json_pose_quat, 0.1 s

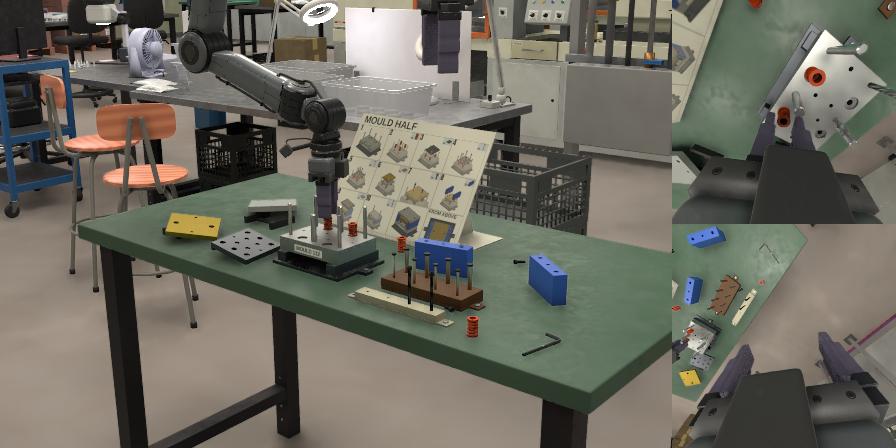R 342 -472 478, 0 0 -100, 0 -100 0, 94. L 227 83 103, 0 0 -100, -45 -89 0, 26. Base. Camera 49 -1745 622, 10 95 -29, 99 -11 -2
{"right": {"position": [0.342, -0.472, 0.478], "rotation": [0.000, -1.000, 0.000, 0.000], "gripper": 0.094}, "left": {"position": [0.227, 0.083, 0.103], "rotation": [0.001, -0.973, 0.229, -0.002], "gripper": 0.026}, "base": [0.000, 0.000, 0.000]}

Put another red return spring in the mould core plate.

{"left": {"position": [0.227, 0.082, 0.135]}}
